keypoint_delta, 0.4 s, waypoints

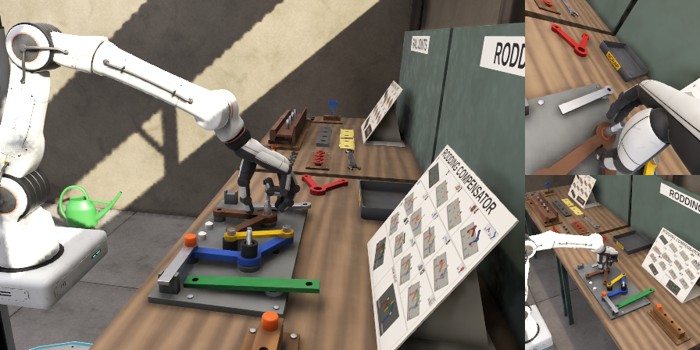R 15 422 1043, 0 100 0, 94 0 33, 62, tips 21 25 176, 34 108 178, 9 108 178, -14 57 93, -30 56 84. Base. Camera 1341, 1 31 95, 100 -2 0

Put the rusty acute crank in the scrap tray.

R500521500512500504488500496t500507500i500491500m500494500r500500500l500501500 B500500500
